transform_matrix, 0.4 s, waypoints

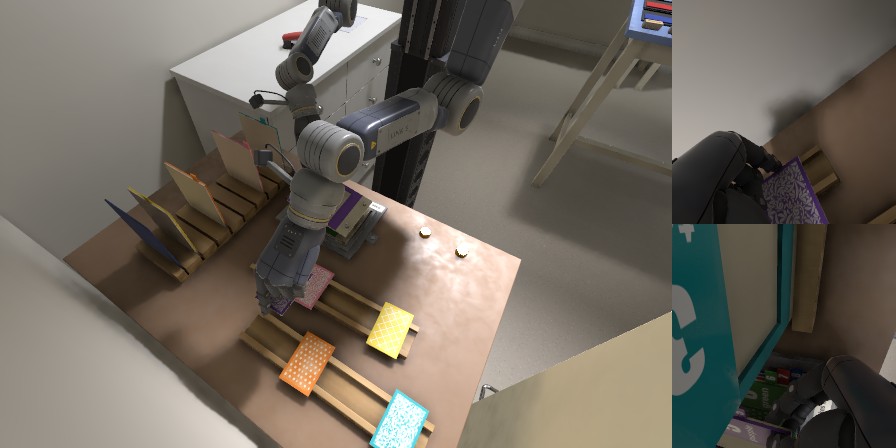R 355 16 69, 49 86 -12, -4 -11 -99, 0, tips 15 40 124, 24 54 125, 6 55 125, -11 43 56, -22 42 51. L 605 168 93, 0 0 -100, -99 -11 0, 57, tips 15 1 124, 15 -98 126, 6 -43 68, -10 -41 61, -21 -40 55. Base. Camera 742 383 571, -48 -38 -79, -63 77 1
right matrix: 0.871 -0.044 0.489 0.355 -0.491 -0.110 0.865 0.016 0.015 -0.993 -0.117 0.069; gripper: 0.000; thumb: 0.015 0.040 0.124; index: 0.024 0.054 0.125; middle: 0.006 0.055 0.125; ring: -0.011 0.043 0.056; little: -0.022 0.042 0.051
left matrix: 0.113 -0.994 0.005 0.605 -0.994 -0.113 0.001 0.168 0.000 -0.005 -1.000 0.093; gripper: 0.057; thumb: 0.015 0.001 0.124; index: 0.015 -0.098 0.126; middle: 0.006 -0.043 0.068; ring: -0.010 -0.041 0.061; little: -0.021 -0.040 0.055
base: 0.000 0.000 0.000

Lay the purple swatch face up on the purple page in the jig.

right matrix: 0.872 -0.051 0.487 0.354 -0.489 -0.155 0.858 0.016 0.032 -0.987 -0.160 0.063; thumb: 0.017 0.060 0.115; index: 0.021 0.042 0.121; middle: 0.006 0.044 0.120; little: -0.022 0.042 0.050
left matrix: 0.113 -0.994 0.005 0.605 -0.994 -0.113 0.001 0.168 -0.001 -0.005 -1.000 0.093; gripper: 0.042; thumb: 0.015 -0.001 0.125; index: 0.015 -0.096 0.127; middle: 0.006 -0.043 0.069; little: -0.021 -0.040 0.056
